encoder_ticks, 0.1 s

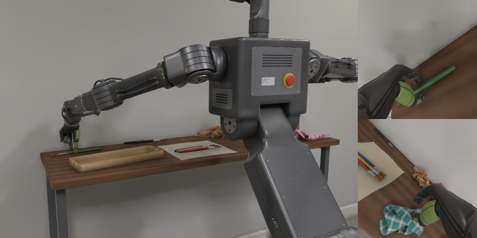R joints 28 85 -39 134 53 -57 46, 386 -299 129, 0 0 -100, 99 17 0, 25, tips 15 27 124, 24 66 126, 7 67 125, -10 40 66, -21 39 60. L joints 63 45 -66 38 83 -42 -12, 638 483 19, 0 -1 -100, -100 -3 0, 28, tips 15 -26 124, 24 -68 125, 7 -68 125, -10 -40 66, -21 -39 59. Torso joints 404. Base. Camera -835 729 376, 88 -45 -16, -46 -89 0
2367,3015,1600,3574,2653,1401,2576,25,15,27,124,24,66,126,7,67,125,-10,40,66,-21,39,60,2765,2562,1296,2480,2994,1575,1915,28,15,-26,124,24,-68,125,7,-68,125,-10,-40,66,-21,-39,59,404,0,0,2048

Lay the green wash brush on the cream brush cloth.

2367,3015,1600,3574,2653,1400,2576,25,15,27,124,24,66,126,7,68,125,-10,41,66,-21,39,60,2761,2554,1297,2470,2992,1582,1917,28,15,-25,124,24,-68,125,7,-69,125,-10,-40,65,-22,-39,59,404,0,0,2048
